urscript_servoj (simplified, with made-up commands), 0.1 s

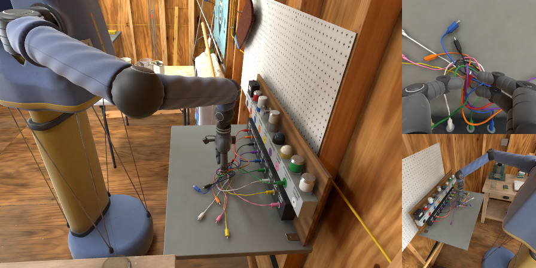R joints 86 27 -107 98 -72 -9 55, 746 -85 92, 4 -1 -100, -27 96 -2, 21, tips 0 -21 158, 15 23 160, -15 22 159. Torso joints 853. Base. Camera 874 -970 837, -21 81 -54, 97 26 1
servoj([1.4948, 0.4696, -1.8635, 1.7076, -1.2514, -0.1518, 0.9540])
rq_move(221)
set_thumb([0.000, -0.021, 0.158])
set_index([0.015, 0.023, 0.160])
set_middle([-0.015, 0.022, 0.159])
set_torso([0.853])
set_base([0.000, 0.000, 0.0000])

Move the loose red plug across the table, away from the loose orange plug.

servoj([1.5400, 0.3531, -1.9720, 1.5874, -1.3026, -0.0004, 0.8603])
rq_move(232)
set_thumb([0.000, -0.019, 0.157])
set_index([0.015, 0.019, 0.159])
set_middle([-0.015, 0.019, 0.159])
set_torso([0.855])
set_base([0.000, 0.000, -0.0004])
